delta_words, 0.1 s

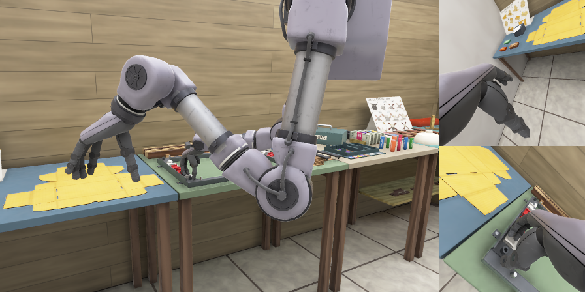R -123 421 1311, 0 100 -2, -60 2 80, 44, tips 15 15 124, 23 74 124, 5 74 123, -11 41 66, -27 38 59. L -224 207 647, 0 100 0, 95 0 -30, 96, tips 15 12 123, 26 -105 124, 5 -106 125, -16 -106 122, -40 -102 103. Base. Camera 462, 0 22 98, 100 0 0

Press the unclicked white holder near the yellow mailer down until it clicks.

R right 8 down 19 near 6 tipnear 2 tipright 2 open 12t500500500i501512503m500512504r500500500l500500500 L right 1 near 2 tipaway 0t500500500
